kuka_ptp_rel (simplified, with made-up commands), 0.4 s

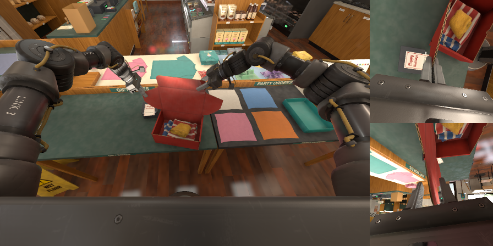R joints 85 31 -81 83 -52 10 61, 654 -77 1156, 23 68 -70, -97 18 -15, 36. L joints 96 19 -130 48 -42 47 -130, 698 238 1055, 2 -42 -91, -100 -6 0, 3. Torso joints 878. Base. Head 0 54. Camera 123 0 1563, 58 0 -81, 0 -100 0

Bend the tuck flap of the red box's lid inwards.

R: PTP_REL {A1 -0.10, A2 -0.33, A3 -0.10, A4 -0.42, A5 0.09, A6 0.00, A7 -0.17}
R: GRIP(0.0)
L: PTP_REL {A1 -0.06, A2 0.00, A3 0.02, A4 -0.13, A5 -0.02, A6 0.10, A7 0.11}
L: GRIP(0.0)
